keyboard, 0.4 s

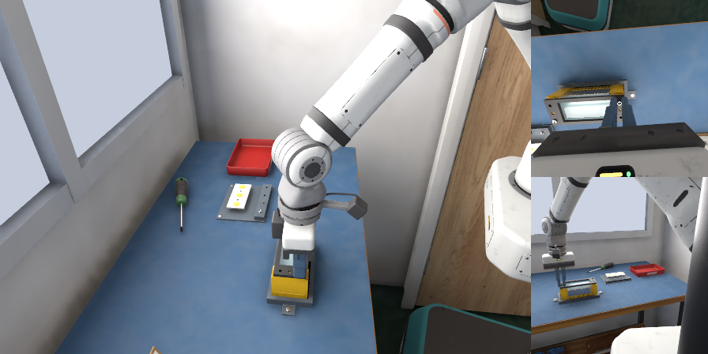R 44 490 471, 1 100 1, -13 1 -99, 8. Camera 1371, -2 54 84, 100 3 0

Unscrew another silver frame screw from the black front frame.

> e35 z15
